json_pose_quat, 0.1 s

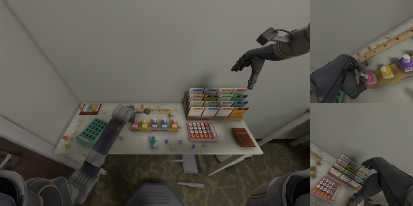R 484 -343 434, 0 0 -100, 100 0 0, 96, tips 15 -12 123, 21 106 124, 4 106 125, -13 107 122, -28 104 102. L 501 131 115, 0 0 -100, -99 -15 0, 2, tips 17 -34 106, 19 -58 108, 7 -44 65, -10 -41 59, -21 -41 53. Base. Head 0 48. Camera 112 -2 694, 67 0 -74, 0 -100 0
{"right": {"position": [0.484, -0.343, 0.434], "rotation": [0.002, -0.707, -0.707, 0.000], "gripper": 0.096, "thumb": [0.015, -0.012, 0.123], "index": [0.021, 0.106, 0.124], "middle": [0.004, 0.106, 0.125], "ring": [-0.013, 0.107, 0.122], "little": [-0.028, 0.104, 0.102]}, "left": {"position": [0.501, 0.131, 0.115], "rotation": [0.000, -0.759, 0.651, -0.003], "gripper": 0.002, "thumb": [0.017, -0.034, 0.106], "index": [0.019, -0.058, 0.108], "middle": [0.007, -0.044, 0.065], "ring": [-0.010, -0.041, 0.059], "little": [-0.021, -0.041, 0.053]}, "base": [0.000, 0.000, 0.000], "head": [0.001, 0.837]}

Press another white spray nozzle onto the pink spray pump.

{"left": {"position": [0.501, 0.131, 0.113], "rotation": [0.002, -0.763, 0.647, 0.001], "gripper": 0.000, "thumb": [0.018, -0.036, 0.105], "index": [0.019, -0.054, 0.106]}, "head": [-0.001, 0.837]}
